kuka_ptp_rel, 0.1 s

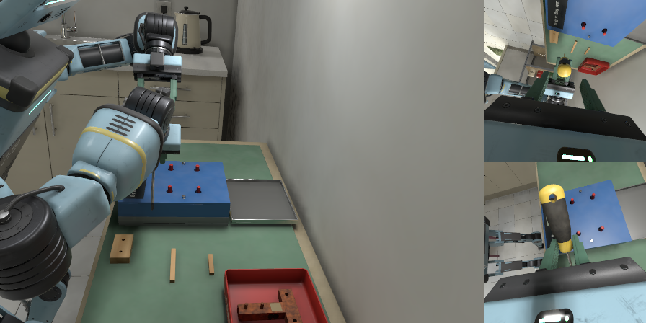R joints 112 54 -68 123 -71 67 -22, 426 -102 992, 0 66 -75, 100 0 0, 26. L joints 125 35 -69 115 -71 65 -8, 428 -8 1083, 1 -71 -71, 100 0 1, 60. Torso joints 358. Base. Camera 468 -926 1393, 17 88 -43, 99 -14 9

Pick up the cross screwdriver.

R: PTP_REL {A1 -0.04, A2 0.03, A3 0.01, A4 -0.06, A5 0.04, A6 0.01, A7 -0.10}
R: GRIP(0.4)
L: PTP_REL {A1 -0.75, A2 -1.43, A3 -1.10, A4 0.03, A5 -2.02, A6 -1.20, A7 0.94}
L: GRIP(55.1)
